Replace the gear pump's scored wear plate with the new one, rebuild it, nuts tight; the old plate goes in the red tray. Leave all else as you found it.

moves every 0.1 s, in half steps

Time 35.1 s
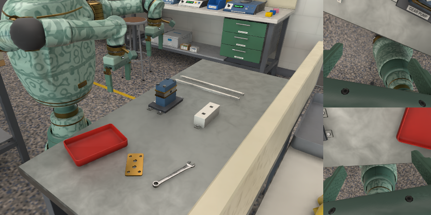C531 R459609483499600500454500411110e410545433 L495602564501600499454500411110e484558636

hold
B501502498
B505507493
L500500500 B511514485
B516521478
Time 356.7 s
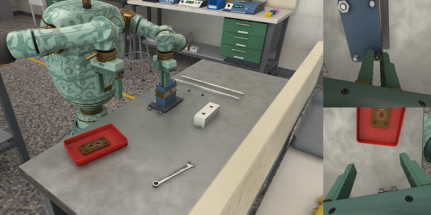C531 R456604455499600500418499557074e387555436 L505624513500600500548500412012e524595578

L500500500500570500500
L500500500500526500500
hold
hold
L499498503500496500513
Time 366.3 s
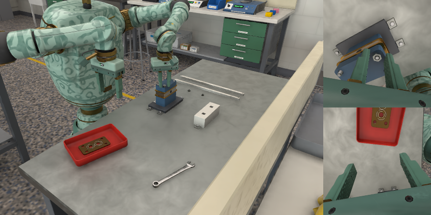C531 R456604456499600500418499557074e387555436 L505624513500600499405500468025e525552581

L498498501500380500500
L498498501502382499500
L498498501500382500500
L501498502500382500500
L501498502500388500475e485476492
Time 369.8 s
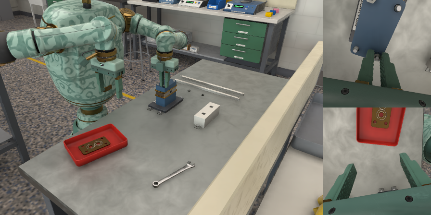C531 R456604456499600500418499557074e387555436 L505624513500600499581499442012e525593579

L498500501500620500500
L498500501500612500500
L498500501500570500500
L498500501501526502500
hold
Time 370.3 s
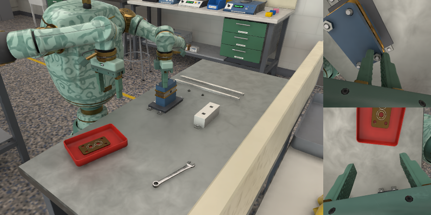C531 R456604456499600500418499557074e387555436 L506624513500600500519500402014e523598578

hold
L498500501500500500511
hold
hold
hold
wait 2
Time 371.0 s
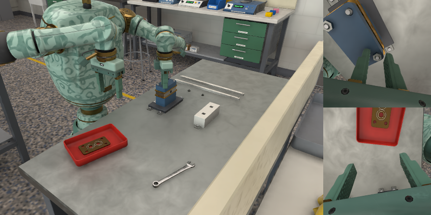C531 R456604456499600500418499557074e387555436 L505624513500600500519500402025e522598578

L500488500
L502476504500494500500
L515470512499458498500e515466515
L532472522500418500503e523458531
L545482530500398500500e527460542
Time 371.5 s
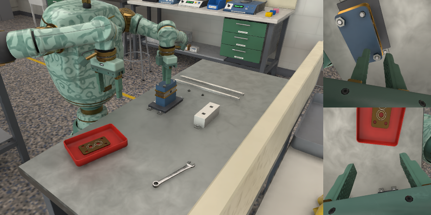C531 R455604456499600500418499557074e387555436 L509619515500600499548499412026e526591581

L554496535500394500500e524470550
L557500535500394500500e521472552
L558500537500394500500e517474554
L558502537500394500500
L558502537500394500500
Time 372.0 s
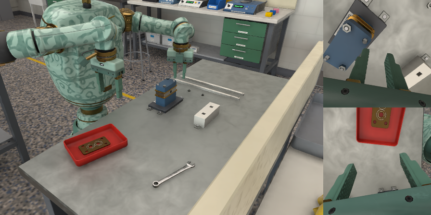C531 R456604456499600500418499557074e387555436 L524619525500600499600500493028e531584595

L555502536500394500500
L555502536500394500500
L555506536500394500500
L555512536500396500500
L554520535500396500500
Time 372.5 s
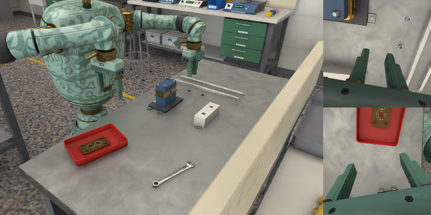C531 R456604456499600500418499557074e387555436 L540621535500600499560501580028e533578607

L551528532500394500500
L544536529502394499500
L541542526502396499500
L532548522500398500500
L525554516500398500500
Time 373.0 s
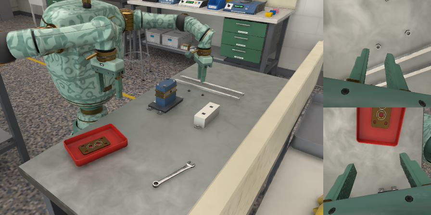C531 R456604456499600500418499557074e387555436 L552631542500600499466501594028e533578613

L518560513500398500500
L512560510500402500500
L507554505500412500500
L501544502500428500500
L500524500500458500500
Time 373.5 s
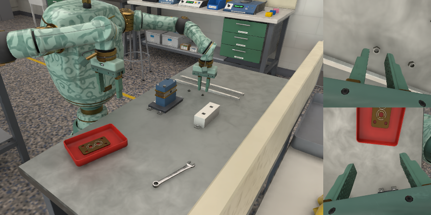C531 R456604456499600500418499557074e387555436 L555646544500600499407501537028e532582613

hold
L498500501
hold
hold
hold
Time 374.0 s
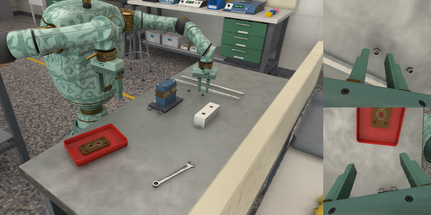C531 R456604456499600500418499557074e387555436 L555647544500600499405500531028e532583613

L501510502
L502520504501498497500
L499524503
L498518501500500500500
L500510500
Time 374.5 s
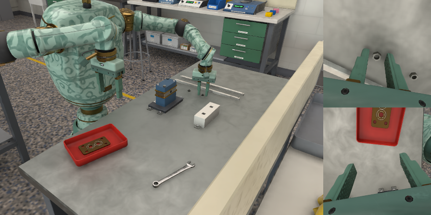C531 R456604456499600500418499557074e387555436 L555652544501600499405501531028e532585612

hold
hold
L499498503500500500472
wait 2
L500500500
hold
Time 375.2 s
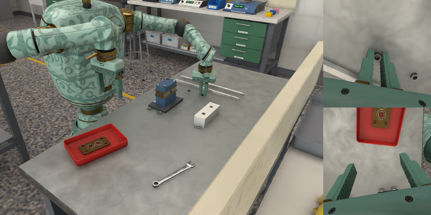C531 R456604456499600500418499557074e387555436 L555652544501600499405501531012e532585612

hold
L498480501500488500500
L498458501500472500500
L500438500500444500500
L497426499500416500500
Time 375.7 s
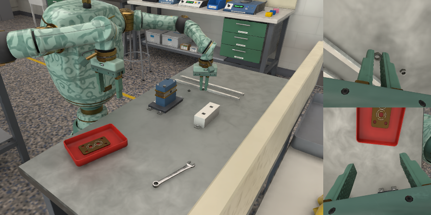C531 R456604456499600500418499557074e387555436 L555643544501600499400501500012e532581613

L492422497500400500500
L486424496501398502500
L477428490501398502500
L463436486500398500500
L451448480500398500500
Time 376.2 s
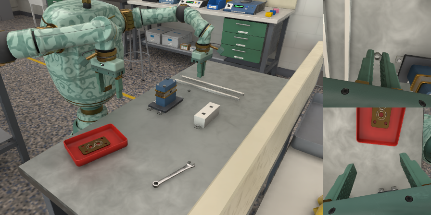C531 R456604456499600500418499557074e387555436 L549624542501600499442500419012e532566613

L441460474499398503500
L433474472499396503500
L430484471500396500500e490444472
L430490471500398500500e486446465
L430494471500400500500
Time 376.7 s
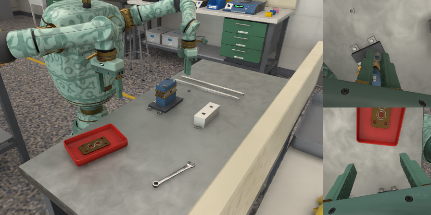C531 R455604456499600500418499557074e387555436 L531619534501600499533499406012e530552606

L440496475500414500500
L450496479498428501500
L454498481498436501500e469438462
L458506484501440502500e438396442
L468514487500442500500e417388428
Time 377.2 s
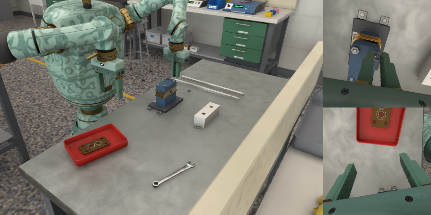C531 R456604456499600500418499557074e387555436 L518620528500600500583500445012e521535595

L487510493499460498500e437428449
Le475474482
hold
hold
L497506499500500500500
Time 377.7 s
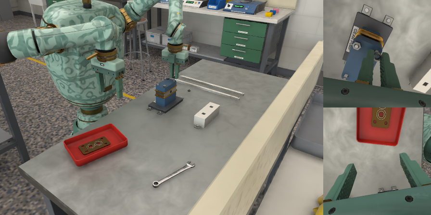C531 R456604456499600500418499557074e387555436 L517621528501600499590499456012e513526588

L497512499
L499512503
L501510502500508500500
L498504501500548500500
L498504501500590500500
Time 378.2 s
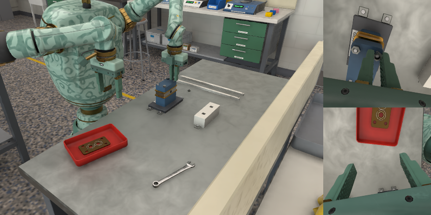C531 R455604456499600500418499557074e387555436 L517623528501600499577499436012e515528588

L498504501501610502500e547556534
L498504501501616502500e553576533
L498504501499616503500
L500504500498614501500
L500504500498614501500
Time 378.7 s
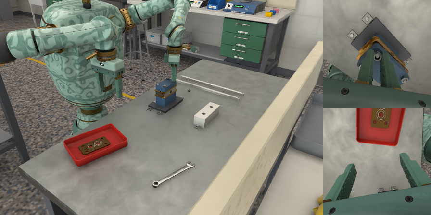C531 R455604456499600500418499557074e387555436 L517623528501600499482499402012e525543595

L500502500500616500500
L500502500500616500500
L500502500500616500500
L500502500500616500500
L500502500500616500500
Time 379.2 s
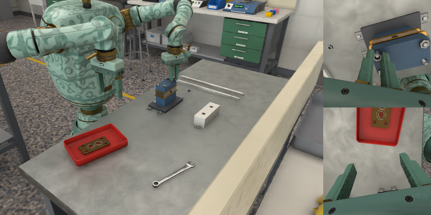C531 R456604456499600500418499557074e387555436 L517623528501600499405501469012e529553598

L500502500500616500500
L499502498500616500500
L499502498500616500500
L499502498498616501500
L499502498498614501500
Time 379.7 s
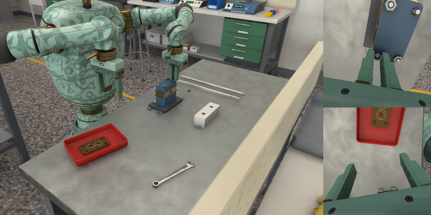C531 R456604456499600500418499557074e387555436 L517623528501600499427501568012e532563599

L499502498500614500500
L499502498500616500500
L497502499500616500500
L497500499500616500500
L497500499500616500500
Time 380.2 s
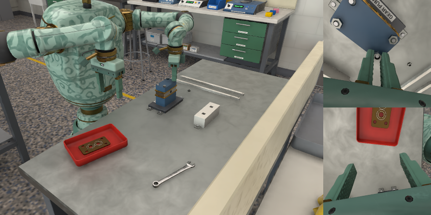C531 R456604456499600500418499557074e387555436 L517623528501600500524500597012e532572599

L497498499498616501500
L497498499498616501500
L498496501500614500500
L498496501500614500500
L498494501500614500500
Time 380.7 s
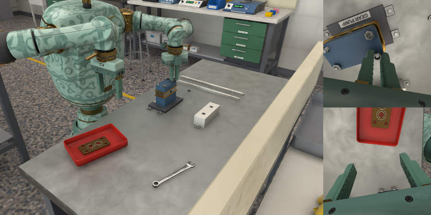C531 R456604455499600500418499557074e387555436 L517623528501600499597500525012e532581598

L498494501500614500500
L498492501500614500500
L498492501500614500500
L498492501500614500500
L498492501500606500500
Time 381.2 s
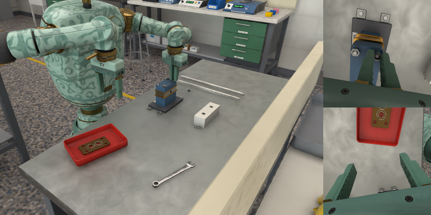C531 R456604456499600500418499557074e387555436 L517623528501600500569500428012e530590596

L498492501498566501500
L498492501498524501500
hold
hold
L501496502500498500513
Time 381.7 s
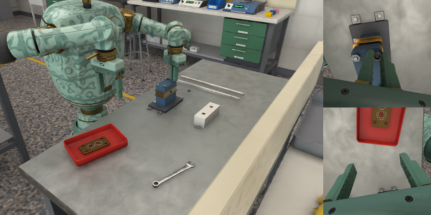C531 R456604456499600500418499557074e387555436 L517623528500600499553499415012e530593596

L501498502500488500500
L499500503502448499500
L498502501502404499500e507476505
L500500500500384500500
L498500501500380500500
